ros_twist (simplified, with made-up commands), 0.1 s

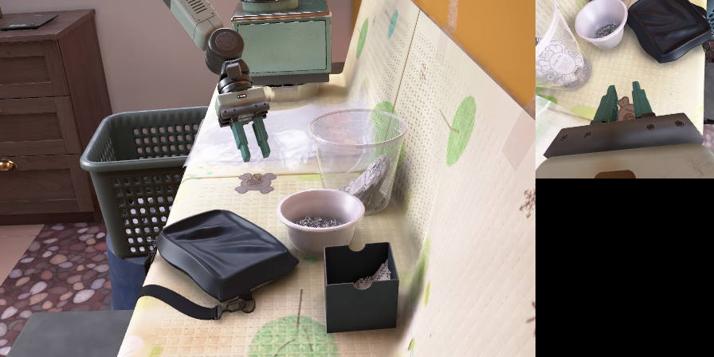R 609 -47 86, 66 27 -70, 36 -93 -2, 28. Camera 1606 41 534, -89 -6 -45, -4 100 -6

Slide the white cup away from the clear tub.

twist: {linear: {x: 0.203, y: 0.039, z: 0.025}, angular: {x: 0.28, y: -0.04, z: -0.30}}
gripper: {position: 0.028}
